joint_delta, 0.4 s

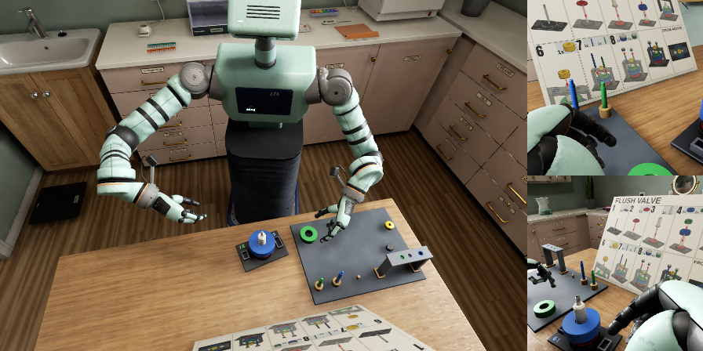R joints 65 56 -25 88 137 -86 39, 558 -141 168, -45 59 -67, 80 61 0, 18, tips 12 18 104, 13 60 105, 5 37 63. L joints 29 36 2 123 76 -92 80, 528 189 61, 8 -65 -75, -99 -13 0, 45, tips 13 0 104, 13 -78 105, 5 -37 62. Torso joints 149. Base. Camera 939 42 772, -64 -3 -77, -6 100 1

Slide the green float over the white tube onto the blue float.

R500500500500500500500501t500500500i500500500m500500499 L483454461484425540469499t500500499i500499501m500501500 B500500500
